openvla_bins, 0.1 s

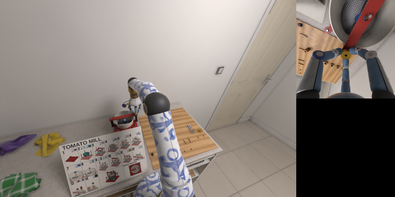R -97 110 772, -1 83 56, -23 -55 80, 20, tips 0 -17 145, 16 9 145, -15 9 145. Base. Camera 1621, 0 -82 -57

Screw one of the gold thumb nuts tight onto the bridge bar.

129 128 129 127 165 152 10 128 128 128 128 128 128 128 128 128 128 128 128
